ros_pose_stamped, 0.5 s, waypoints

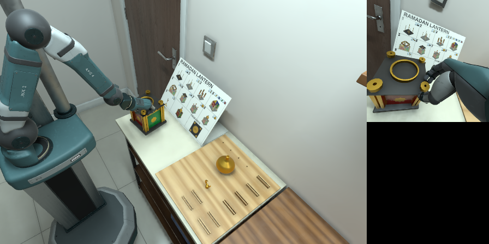R 66 474 163, -29 16 -94, 47 88 0, 34, tips 14 22 124, 24 71 125, 6 72 125. Base. Camera 763 68 943, -49 48 -73, 68 74 3
pose: {position: {x: 0.0660, y: 0.4741, z: 0.1629}, orientation: {x: -0.238, y: -0.957, z: -0.042, w: 0.162}}
gripper: {position: 0.0344}
thumb: {thumb_x: 0.0145, thumb_y: 0.0223, thumb_z: 0.1238}
index: {index_x: 0.0235, index_y: 0.0715, index_z: 0.1250}
middle: {middle_x: 0.0064, middle_y: 0.0721, middle_z: 0.1253}
base: {forward: 0.0000, left: 0.0000, turn_left: 0.000}

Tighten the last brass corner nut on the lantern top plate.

pose: {position: {x: 0.0630, y: 0.4733, z: 0.1622}, orientation: {x: 0.120, y: -0.988, z: -0.016, w: -0.098}}
gripper: {position: 0.0334}
thumb: {thumb_x: 0.0147, thumb_y: 0.0220, thumb_z: 0.1238}
index: {index_x: 0.0241, index_y: 0.0719, index_z: 0.1247}
middle: {middle_x: 0.0063, middle_y: 0.0714, middle_z: 0.1253}
base: {forward: 0.0001, left: 0.0000, turn_left: 0.000}
